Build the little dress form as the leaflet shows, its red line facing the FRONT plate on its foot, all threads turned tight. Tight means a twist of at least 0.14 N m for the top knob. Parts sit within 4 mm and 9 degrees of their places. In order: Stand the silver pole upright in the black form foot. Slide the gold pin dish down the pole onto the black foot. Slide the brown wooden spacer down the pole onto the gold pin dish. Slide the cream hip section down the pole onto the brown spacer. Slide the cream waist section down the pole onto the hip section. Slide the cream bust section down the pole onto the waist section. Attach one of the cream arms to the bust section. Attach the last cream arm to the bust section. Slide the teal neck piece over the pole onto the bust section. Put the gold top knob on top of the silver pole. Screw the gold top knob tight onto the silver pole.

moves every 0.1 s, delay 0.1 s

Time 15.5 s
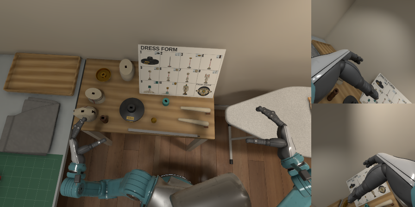C572 R582667285411512544544494590096t515488623i521606624m504606625e654723234 L436700288569503572572510431096t515512623i521394624m504394625e439773229

hold
R500498500 L500498500
R500493499e498494499 L500494499e500493489
R499487498e497489496 L499488498e500487482
R499481497501500500500e496484494 L499482498501500500500e500481481
R499478498e496480494 L499478499e497477483
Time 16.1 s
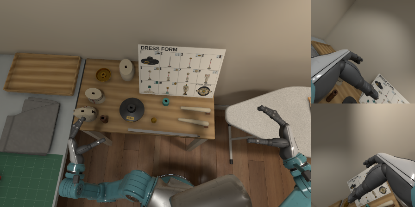C572 R581663285411512544544494590096t515488623i521606624m504606625e653721234 L436696287569502572572510431096t515512623i521394624m504394625e439770225

R500473500e495476496 L500473500e492473484
R500473500e495476496 L500474499e492473485
R500477500e495479495 L500477500e494474482
R500481500e496482493 L499480500e498475479
R500479500e496480493 L498477497501500499500e498475481
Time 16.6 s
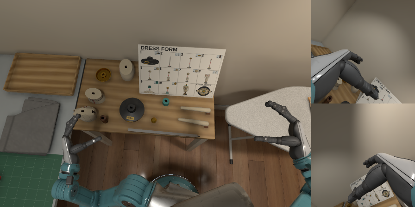C572 R581650284411512544544493590096t515488623i521606624m504606625e651709231 L436684287569502572572511431096t515512623i521394624m504394625e435756216

R500478500e496479494 L497475493502500499500e498477489
R500479500e496480494 L497476493502500499500e499481495
R500480500e496481494 L497477493502500499500e500482497
R500479500e496480495 L497476493502500499500e500481497
R500479501e496480495 L497476492502500499500e500481498
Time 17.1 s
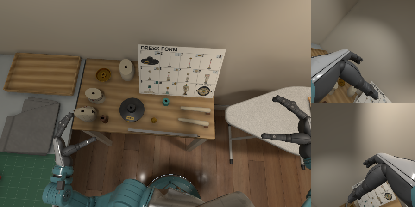C572 R581639284411512544544493590096t515488623i521606624m504606625e649699228 L435671284569499572572512431096t515512623i521394624m504394625e434745211

R500479501e496480495 L497476493502500499500e500481498
R500479501e496480495 L497476493502500499500e499481498
R501480500e496481495 L497477494502500499500e500481498
R501480501e496481496 L497477494e500481499
R501480501e496480496 L498477494502500500500e500480499
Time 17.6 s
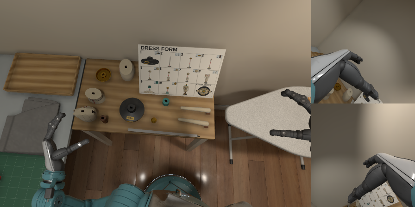C572 R581628284411512544544493590096t515488623i521606624m504606625e647688225 L433658280569495572572513432096t515512623i521394624m504394625e434734210

R500480501e496480496 L498477494502500500500e500481498
R500484501e496484496 L498481496e504483498
R501489501499500500500e496489496 L499487497501500499500e506488499
R501496501 Le505495499
hold
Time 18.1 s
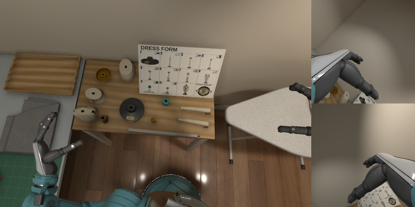C572 R581620285411512544544494590096t515488623i521606624m504606625e644680223 L432649278569493572572514432096t515512623i521394624m504394625e435725209

hold
hold
hold
R500499500
B500502502
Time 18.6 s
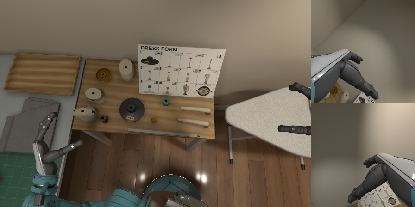C572 R582620285411512544544494590096t515488623i521606624m504606625e644680223 L432649278569493572572514432096t515512623i521394624m504394625e435725209

B499510509
B497523520
L496501501 B494537531
B492548540
B491556546
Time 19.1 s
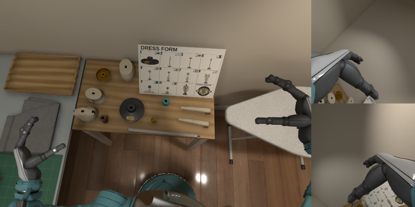C572 R563620292408512538537494593096t515488623i521606624m504606625e633680232 L415649274564493577577514438096t515512623i521394624m504394625e425725206

B491559550
B490559551
B491556548
B492550542
B494541534
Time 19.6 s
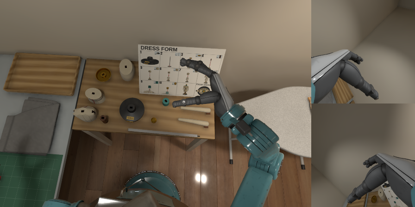C572 R511620303403512520519494598096t515488623i521606624m504606625e592680256 L368649257548492587587514453096t515512623i521394624m504394625e392725193

B495529525
B497515513
hold
hold
hold
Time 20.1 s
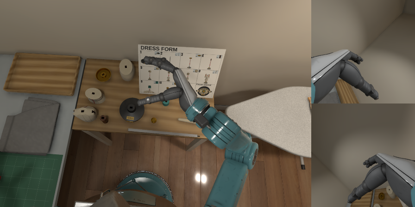C572 R493620304402512514513494599096t515488623i521606624m504606625e572680264 L354649249543492590590514458096t515512623i521394624m504394625e378725185

hold
hold
hold
hold
hold
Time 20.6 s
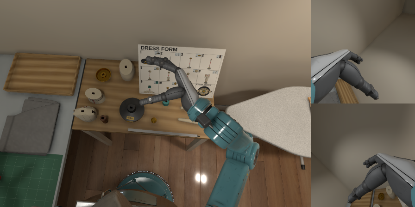C572 R494620304402512514513494599096t515488623i521606624m504606625e573680264 L354649250543493590590514458096t515512623i521394624m504394625e379725185

hold
hold
Ri501500500
Ri502500500m501500500
Rm502500500
Rm502500500
hold
Ri501500500
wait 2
R502510501500500497500t500505501i500492501m500494500 L493505505497502502500
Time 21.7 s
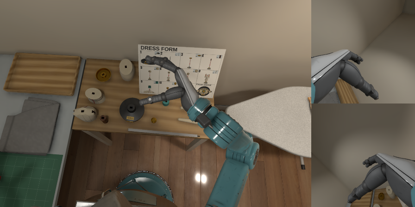C572 R494620304402512514513494599096t515488623i524605624m506606625e573680264 L354649250543492590590514458096t515512623i521394624m504394625e379725185

R503522503499500493500t500510501i500486501m500489500 L485510511494505505500
R504534505498500489500t500512501i500486501m500488500 L478517518490508508500
R504543506498500486500t500513500i500489500m500488500 L475523524487510511500
R505551506497500483500t500512500i500489500m500488500 L480528530484512514500
R505555506497500481500t500512500i500489500m500488500 L488530535482513515500
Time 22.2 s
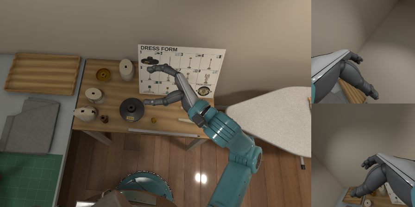C572 R495633305405526514513494599076t515500624i524590626m506594625e577683260 L346656256552509585583517447096t515512623i521394624m504394625e372721186

R505557505497500481500t500513500i500489500m500488500 L499532538481513515500
R505558504497500481500t500512500i500488500m500488500 L508533538481514516500
R506557503497500481500t500510500i500495500m500488500 L516533539481514516500
R506557502497500481500t500508500i500494500m500495500 L522532539482513515500
R505557501497500481500t500502500m500495500 L527531539483512515500
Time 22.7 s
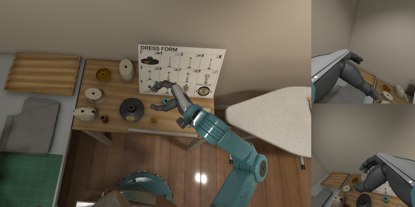C572 R498664308419557512511496599041t515518624i524573626m506575625e582689253 L347674275563550559561516422096t515512623i521394624m504394625e358710188

R505557499498500481500t500503500 L529530537483512514500
R505557498498501481500t500504499i500496499m500496499 L529527533485511513500
R504558497497501481500t500501500i500499500m500499500 L526523529487510511500
R504558495497500481500t500501500 L520517522491507508500
R504558494497500481500 L514512515494505505500
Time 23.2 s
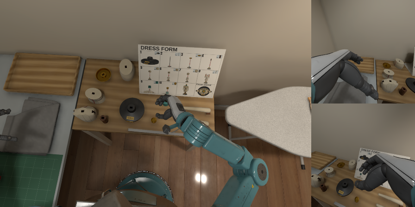C572 R502695307443582509510497599030t515524624i524569625m506569625e583695249 L361691292557578528540504408096t515512623i521394624m504394625e347697197

R504557492497500481500i500501500e495510497 L508506507497502503500
R503557491497500481500e493511498
R503557491498500482500e491514498 L500500500500500500500
R503558490497500482500
R502556490497500482500
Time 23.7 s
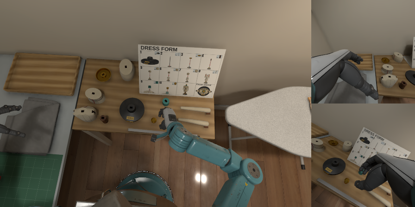C572 R505726303473596504509498600032t515523624i524570626m506570625e580701247 L365694296553582520536500407096t515512623i521394624m504394625e344692200

R502553491498500484500
R501544493499500488500
R501535495499500492500
R500527498499501495500e494506499
R500521499
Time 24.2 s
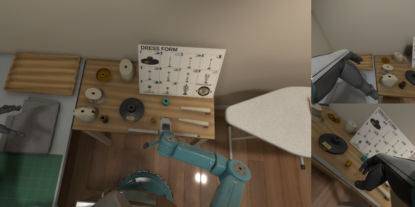C572 R507752299498600500509500600032t515523624i524570626m506570625e574710245 L365694296554582520536500407096t515512623i521394624m504394625e344692200

R499512500500500500500
hold
R500500500
hold
hold
R500507501
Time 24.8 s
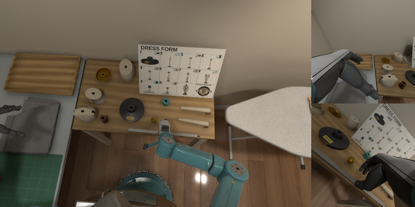C572 R507758299500600500510500600032t515523624i524570626m506570625e573711245 L365694296554582520536500407096t515512623i521394624m504394625e344692200

R500515501
R500518501
R501517501
R501517501
R500516500t500503500i500497500m500497500
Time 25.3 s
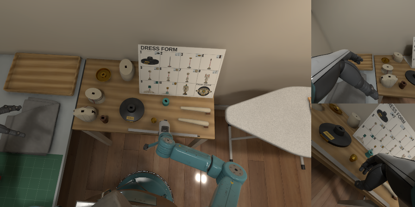C572 R507764299500600500510500600032t515523624i524570626m506570625e572713243 L365694296554582520536500407096t515512623i521394624m504394625e344692200

R500515500t500505500i500494500m500495500
R500513500m500495500
R500508500t500504500i500494500m500495500
R500503500t500504500i500495500m500495500
Rt500504500
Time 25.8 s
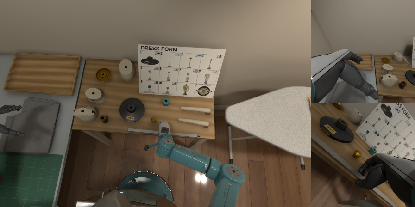C572 R507771299500600500510500600021t515528624i524565626m506565625e571715242 L365694296554582520536500407096t515512623i521394624m504394625e344692200

Rt500504500i500494500m500495500
Rt500504500i500493500m500495500
Rt500499500i500493500m500495500
Ri500492499m500499500
Rt500502500i499496499m500499499
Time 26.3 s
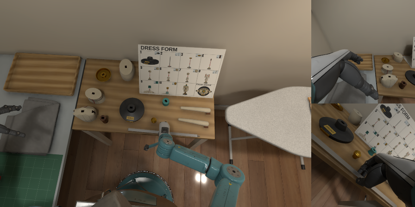C572 R507771300500600501510499600012t515532625i524559627m506559626e571715241 L365694296554582520536500407096t515512623i521394624m504394625e344692200

Rt500509498i499496498m500497498
Rt501515496i498495498m500494498
Rt501517495i498492497m500493497
hold
Ri498491497m499493497
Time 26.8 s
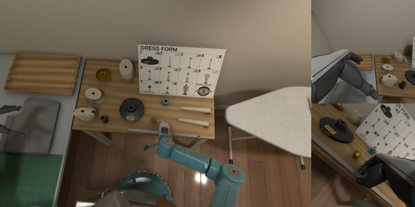C572 R507771299499600501510499600009t515533624i524557626m506557625e571715241 L365694296554582520536500407096t515512623i521394624m504394625e344692200

hold
hold
R501491499
R500479499500499499500e504492507
R497468503504496495500e502489512
R495466505507492491500e498489515
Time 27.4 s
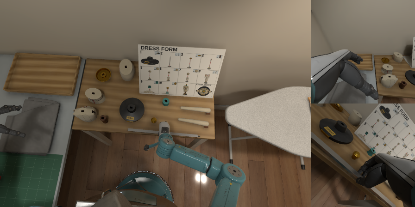C572 R507767299500600501509499600009t515533624i524557626m506557625e571714242 L365694296554582520536500407096t515512623i521394624m504394625e344692200

R491465508510489488500
R488465510511488486500
R485467512511487485500
R484468513512487485500
R483469514512487485500
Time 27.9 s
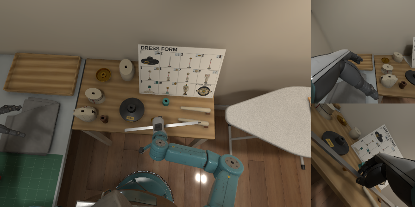C572 R503749304519596519488483598009t515533624i524557626m506557626e568708251 L365694296554582520536500407096t515512623i521394624m504394625e344693200

R482470514512487486500e486484521
R481471514511487486500
R479473515511487485500
R478474515512486485500
R477475514512486486500
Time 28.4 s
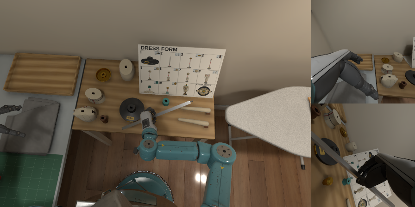C572 R494733313536582545460470587009t515533624i524557626m506557626e560701262 L365694296554582520536500407096t515512623i521394624m504394625e344693200

R477476513512487486500
R477478513512487486500t502515495m500492496e486481514
R477479513512487486500
R477480512512487486500
R478482510512487485500
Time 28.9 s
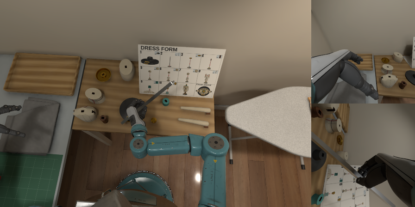C572 R482720321541559570433468566009t515533624i524557626m506557625e552692269 L365694296554582520536500407096t515512623i521394624m504394625e344692200

R479484510512487485500
R480486509511486486500
R481487508511486486500
R483489506512487486500e496483506
R485492505512487486500
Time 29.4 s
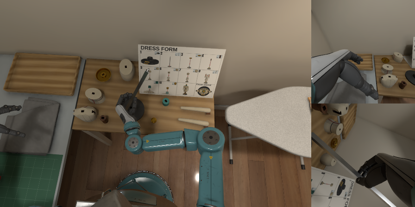C572 R471711327533531589412477541009t516533624i524557626m506557625e548685273 L365694296554582520536500407096t515512623i521394624m504394625e344693200

R488494504512487485500
R492496503511487486500
R495501502509489488500
R498507502508491490500
R499514501505495494500
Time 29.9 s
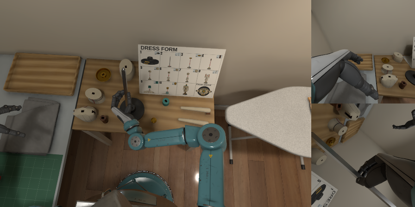C572 R464708329517506598402495517009t516533624i524557626m506557625e548678275 L365694296554582520536500407096t515512623i521394624m504394625e344693200

R500517500
R500512499500499500500
hold
hold
hold
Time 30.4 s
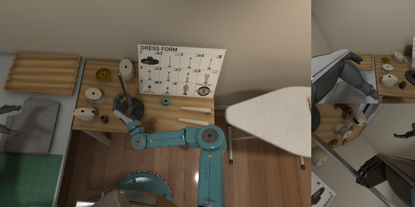C572 R464713329512500599401500512009t516533624i524557626m506557625e548681274 L365694296554582520536500407096t515512623i521394624m504394625e344693200

R499503500500501499500e496498501
R499506500501501497500
R499505500
hold
hold
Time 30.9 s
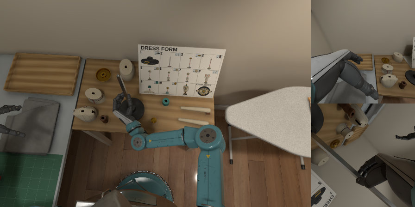C572 R464715329512499599401502512009t516533624i524557626m506557625e547681274 L365694296554582520536500407096t515512623i521394624m504394625e344692200

hold
R500499500499499500500
R500499500498499500500
Rt500515495i499492497
hold
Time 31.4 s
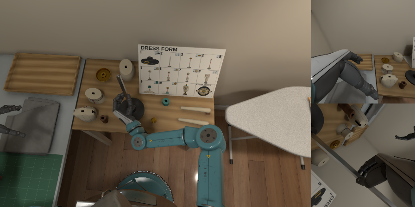C572 R464715329511501599401502511009t516533624i524557626m506557625e547681274 L365694296554582520536500407096t515512623i521394624m504394625e344692200

R500500500
hold
hold
R499500500
R498501501
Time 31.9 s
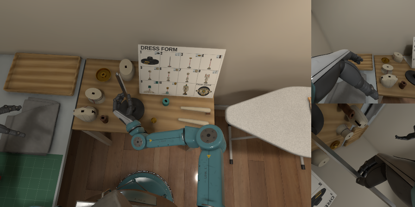C572 R464715329512501599401502512009t515533624i525557626m506557625e547680274 L365694296554582520536500407096t515512623i521394624m504394625e344692200

R496502503
R496502503
R497502501
R498504500
R499505500
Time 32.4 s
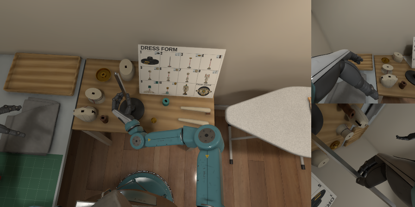C572 R462716331512501599401502512009t515533624i525557626m506557625e546681274 L365694296554582520536500407096t515512623i521394624m504394625e344692200

R500505500
R500504500
hold
hold
hold
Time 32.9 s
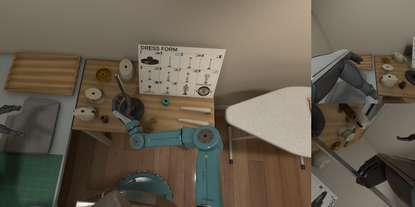C572 R462718331512501599401502512009t515533624i525557626m506557625e545683274 L365694296554582520536500407096t515512623i521394624m504394625e344692200

R502504499
R502509498501500501500
R503512498501500502500
R502512498501500502500
R502511498501501501500
R502511498501501501500
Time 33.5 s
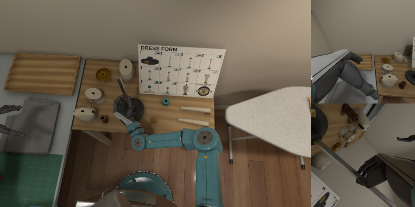C572 R463722330512500599401500512009t515533624i525557626m506557625e545687273 L365694296554582520536500407096t515512623i521394624m504394625e344692200

R501506499501500501500
Rt502516495i498493498
R501502500
hold
hold
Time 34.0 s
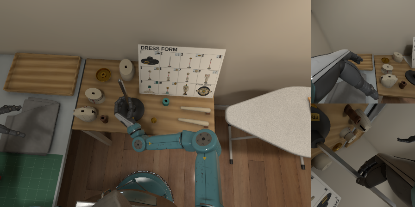C572 R464725329512498599401499512009t515533624i524557626m506557625e545689272 L365694296554582520536500407096t515512623i521394624m504394625e344692200

R500500500500500500500
hold
hold
hold
R500500500
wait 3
Rt502511497i499495499m500495498
R500501500t501503499i500499499m500498499
R501502500t500499500i500501500m500501500
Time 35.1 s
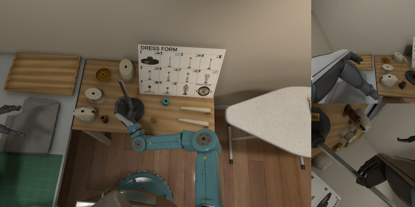C572 R464725329512498599401499512009t515533624i524557626m506557625e545689272 L365694296554582520536500407096t515512623i521394624m504394625e344692200

Rt500499500i500501500m500501500
Rt500498500i500502500m500502500
Rt500498500i500503500m500503500
Rt500494500i499508500m500507500
R500500500t500491500i499512500m500511500
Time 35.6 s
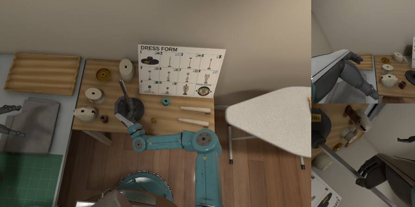C572 R464725329512499599401499512015t515529625i524560626m506560625e545690272 L365694296554582520536500407096t515512623i521394624m504394625e344692200

Rt501494500i500510499
hold
hold
hold
Ri500499500
